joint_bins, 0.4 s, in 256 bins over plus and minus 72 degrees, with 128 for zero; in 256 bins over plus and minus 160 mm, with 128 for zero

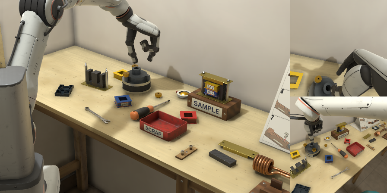R joints 28 28 76 -48 60 44, 665 -403 129, 2 1 -100, 29 -96 0, 22, tips 21 36 177, 22 97 178, 9 62 105, -14 57 93, -30 56 85. Torso joints 371. Base. Camera -1066 -263 799, 90 -8 -43, -8 -100 1

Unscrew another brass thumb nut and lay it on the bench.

118 153 88 102 183 147 40 128 128 128 128 128 128 128 128 128 128 128 128 128 128 128 128 128 128 128
